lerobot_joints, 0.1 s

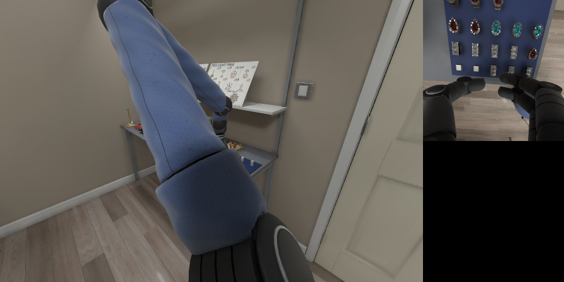R joints 138 21 97 118 44 26 -32, 276 -820 808, 0 -1 -100, -90 44 0, 24, tips 0 -27 158, 15 20 160, -15 20 160. Torso joints 432. Base. Head -72 22. Camera 82 -95 1285, 28 -88 -39, -95 -31 0
{"j1.pos": 138.4, "j2.pos": 21.5, "j3.pos": 97.2, "j4.pos": 117.8, "j5.pos": 43.9, "j6.pos": 26.2, "j7.pos": -31.5, "grip.pos": 16, "thumb_x.pos": 0.0, "thumb_y.pos": -26.7, "thumb_z.pos": 158.4, "index_x.pos": 15.2, "index_y.pos": 20.0, "index_z.pos": 160.0, "middle_x.pos": -15.2, "middle_y.pos": 19.7, "middle_z.pos": 159.9, "t1.pos": 432.1, "forward.pos": 0.0, "left.pos": 0.0, "turn_left.pos": 0.0, "pan.pos": -72.2, "tilt.pos": 22.3}

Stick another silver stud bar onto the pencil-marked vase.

{"j1.pos": 138.5, "j2.pos": 21.5, "j3.pos": 97.2, "j4.pos": 117.7, "j5.pos": 44.0, "j6.pos": 26.3, "j7.pos": -31.4, "grip.pos": 13, "thumb_x.pos": 0.0, "thumb_y.pos": -22.5, "thumb_z.pos": 158.4, "index_x.pos": 15.2, "index_y.pos": 19.8, "index_z.pos": 160.1, "middle_x.pos": -15.2, "middle_y.pos": 20.2, "middle_z.pos": 160.2, "t1.pos": 432.1, "forward.pos": 0.1, "left.pos": 0.0, "turn_left.pos": 0.0, "pan.pos": -72.1, "tilt.pos": 22.4}
